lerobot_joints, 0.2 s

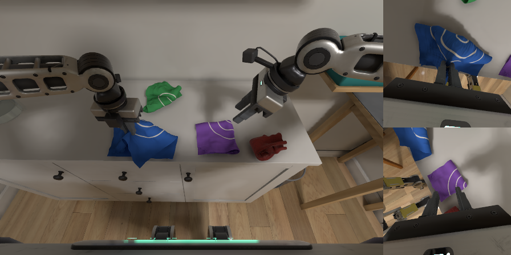R joints 92 57 -99 119 93 -58 -14, 406 -134 951, 12 41 -91, 96 -28 0, 40. L joints 86 50 -102 114 81 -77 62, 390 191 882, 0 0 -100, -5 -100 0, 8. Torso joints 423. Base. Head 0 54. Camera 113 0 1286, 58 0 -81, 0 -100 0
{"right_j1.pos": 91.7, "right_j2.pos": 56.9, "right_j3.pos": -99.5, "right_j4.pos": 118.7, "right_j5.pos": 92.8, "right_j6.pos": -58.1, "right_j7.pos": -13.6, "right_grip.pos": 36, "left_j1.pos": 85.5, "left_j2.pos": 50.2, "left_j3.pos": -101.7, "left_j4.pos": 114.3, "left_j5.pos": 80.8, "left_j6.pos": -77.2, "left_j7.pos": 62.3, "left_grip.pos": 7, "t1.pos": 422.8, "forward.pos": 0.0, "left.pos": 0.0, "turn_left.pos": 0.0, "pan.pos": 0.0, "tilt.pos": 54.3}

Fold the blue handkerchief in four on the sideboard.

{"right_j1.pos": 91.7, "right_j2.pos": 56.9, "right_j3.pos": -99.5, "right_j4.pos": 118.7, "right_j5.pos": 92.8, "right_j6.pos": -58.1, "right_j7.pos": -13.6, "right_grip.pos": 36, "left_j1.pos": 86.8, "left_j2.pos": 52.5, "left_j3.pos": -100.8, "left_j4.pos": 114.4, "left_j5.pos": 82.5, "left_j6.pos": -78.4, "left_j7.pos": 60.3, "left_grip.pos": 4, "t1.pos": 422.8, "forward.pos": 0.0, "left.pos": 0.0, "turn_left.pos": 0.0, "pan.pos": 0.0, "tilt.pos": 54.3}
